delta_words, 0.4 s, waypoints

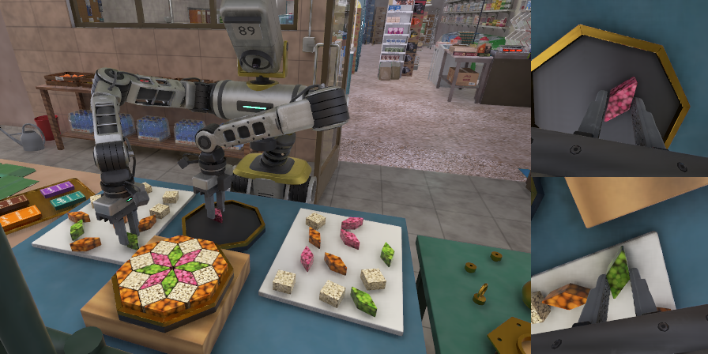R -330 479 643, 0 100 0, -38 0 -93, 26. L -135 478 757, -1 100 0, 50 0 86, 32. Base. Camera 518, 0 44 90, 100 0 0

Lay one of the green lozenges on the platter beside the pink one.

R up 10 close 3 L right 1 up 8 open 1 B500500500
